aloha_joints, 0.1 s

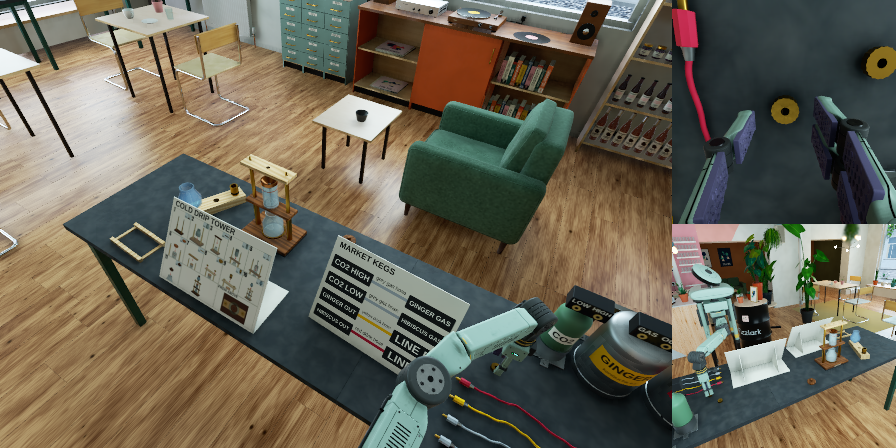R joints -4 97 101 41 78 88 -130, 896 -194 54, 0 1 -100, 100 8 0, 50. Torso joints 610. Base. Camera 194 15 1073, 64 33 -69, 50 -86 5
[-0.065, 1.687, 1.758, 0.709, 1.356, 1.544, -2.277, 0.42, 0.610, 0.000, 0.000, 0.000]

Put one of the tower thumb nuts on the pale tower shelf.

[-0.059, 1.678, 1.760, 0.699, 1.359, 1.538, -2.273, 0.42, 0.610, 0.000, 0.000, 0.000]
